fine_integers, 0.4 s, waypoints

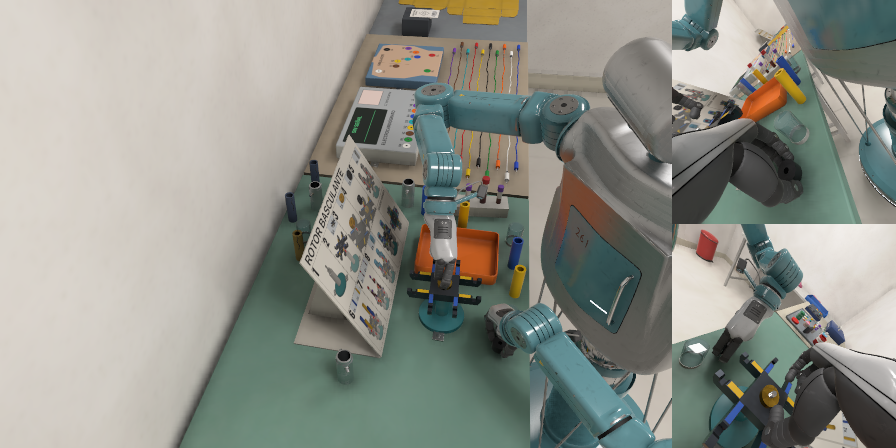R 402 -124 130, 2 2 -100, 45 89 3, 24, tips 16 20 107, 17 72 108, 6 44 67. L 325 3 20, 0 0 -100, 12 99 0, 27, tips 15 -25 124, 24 -67 126, 6 -68 125. Base. Camera 825 559 1020, -21 -70 -68, -94 33 -6
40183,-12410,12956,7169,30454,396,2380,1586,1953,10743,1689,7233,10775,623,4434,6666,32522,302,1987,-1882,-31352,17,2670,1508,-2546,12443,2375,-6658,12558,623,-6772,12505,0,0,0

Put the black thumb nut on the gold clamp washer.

44025,-17222,19452,7313,30453,381,2489,1609,1939,10638,1681,7357,10769,623,4371,7355,32475,442,3086,-1719,-31341,-40,910,1730,-4736,11794,2205,-5702,12295,636,-5753,12182,13,38,-2
